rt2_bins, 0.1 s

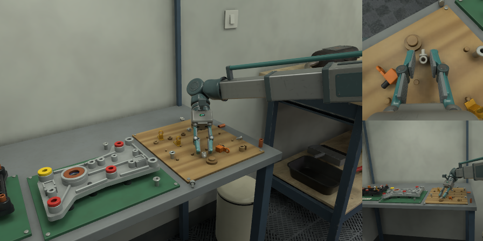R 414 -510 25, 41 68 -61, 86 -51 0, 26. Base. Camera 916 139 464, -50 -78 -38, -84 55 -1

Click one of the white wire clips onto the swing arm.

0 128 128 128 128 128 128 186 128 128 128
